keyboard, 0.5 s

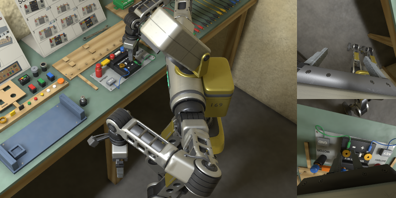R -27 1349 1403, 0 100 0, -32 0 -95, 29. L -50 1164 718, 0 100 0, -5 0 100, 110. Base. Camera 2279, 3 76 64, 100 -4 0

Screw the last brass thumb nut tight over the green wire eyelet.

R> f3 q39
